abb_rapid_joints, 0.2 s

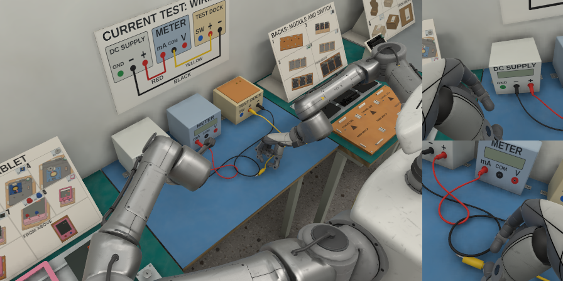R joints 70 59 -78 129 -140 59 -79, 493 -68 29, -3 37 -93, 100 9 0, 5, tips 17 35 122, 19 67 123, 7 47 79, -11 44 70. L joints 81 93 -70 129 -110 60 -87, 528 261 203, 14 -35 -93, -93 -36 0, 11, tips 17 -32 123, 18 -70 124, 7 -47 80, -11 -43 71. Torso joints 612. Base. Camera -11 566 951, 55 -44 -71, -64 -77 -3
T_ROB_R: MoveAbsJ [70.1,59.5,-77.6,129.2,-139.6,59.0,-79.0], vmax, fine, tool0;
T_ROB_R: g_MoveTo 5.2;
T_ROB_R: Set_thumb [17.2,35.4,121.7];
T_ROB_R: Set_index [18.6,66.9,123.0];
T_ROB_R: Set_middle [7.0,46.9,79.2];
T_ROB_R: Set_ring [-10.8,43.7,70.5];
T_ROB_L: MoveAbsJ [81.3,93.1,-70.2,129.0,-109.9,60.3,-86.8], vmax, fine, tool0;
T_ROB_L: g_MoveTo 10.9;
T_ROB_L: Set_thumb [16.5,-31.6,122.5];
T_ROB_L: Set_index [17.8,-70.3,123.8];
T_ROB_L: Set_middle [6.6,-47.1,79.8];
T_ROB_L: Set_ring [-10.7,-43.4,71.5];
Set_torso [612.2];
Set_base [0.0,0.0,0.0];

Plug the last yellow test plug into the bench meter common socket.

T_ROB_R: MoveAbsJ [68.3,58.4,-77.9,128.8,-142.1,59.8,-77.9], vmax, fine, tool0;
T_ROB_R: g_MoveTo 8.0;
T_ROB_R: Set_thumb [16.8,33.6,122.4];
T_ROB_R: Set_index [18.1,67.9,123.8];
T_ROB_R: Set_middle [6.9,47.0,79.8];
T_ROB_R: Set_ring [-10.8,43.7,71.9];
T_ROB_L: g_MoveTo 10.4;
T_ROB_L: Set_thumb [16.6,-30.9,121.8];
T_ROB_L: Set_index [17.8,-69.5,123.5];
T_ROB_L: Set_middle [6.5,-47.3,80.1];
T_ROB_L: Set_ring [-10.8,-43.5,71.0];
Set_base [0.1,0.0,0.0];
